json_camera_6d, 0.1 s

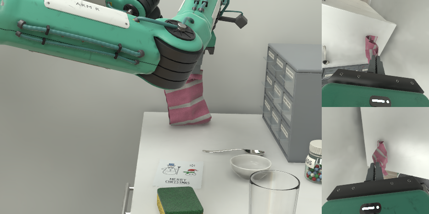R 87 -101 1356, -10 79 61, 14 62 -77, 4. L 20 -91 1346, 32 72 61, -12 -61 78, 2. Camera 440, 2 -96 -28
{"right": {"position": [0.087, -0.101, 1.356], "rotation": [0.986, -0.009, 0.168, 0.138, 0.618, -0.774], "gripper": 0.004}, "left": {"position": [0.020, -0.091, 1.346], "rotation": [-0.939, 0.327, 0.108, -0.123, -0.612, 0.781], "gripper": 0.002}}

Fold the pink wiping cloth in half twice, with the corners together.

{"right": {"position": [0.093, -0.075, 1.343], "rotation": [0.986, -0.006, 0.168, 0.139, 0.591, -0.795], "gripper": 0.005}, "left": {"position": [0.024, -0.066, 1.332], "rotation": [-0.937, 0.336, 0.098, -0.126, -0.584, 0.802], "gripper": 0.004}}
